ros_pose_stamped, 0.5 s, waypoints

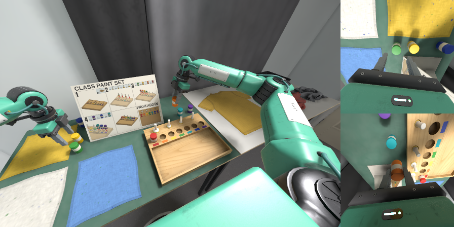R 632 -277 149, 0 27 -96, -100 -6 -1, 34. L 604 274 111, 1 -1 -100, 99 -17 1, 56. Base. Camera 133 -33 532, 69 -29 -66, -39 -92 0
right_pose: {position: {x: 0.6322, y: -0.2773, z: 0.1490}, orientation: {x: -0.723, y: 0.677, z: 0.095, w: 0.099}}
right_gripper: {position: 0.0341}
left_pose: {position: {x: 0.6038, y: 0.2740, z: 0.1113}, orientation: {x: 0.766, y: 0.643, z: 0.001, w: 0.005}}
left_gripper: {position: 0.0558}
base: {forward: 0.0000, left: 0.0000, turn_left: 0.000}

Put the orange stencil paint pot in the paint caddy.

right_pose: {position: {x: 0.5060, y: -0.1644, z: 0.1327}, orientation: {x: -0.759, y: 0.637, z: 0.104, w: 0.093}}
right_gripper: {position: 0.0329}
left_pose: {position: {x: 0.6040, y: 0.2742, z: 0.1110}, orientation: {x: 0.766, y: 0.642, z: 0.001, w: 0.005}}
left_gripper: {position: 0.0551}
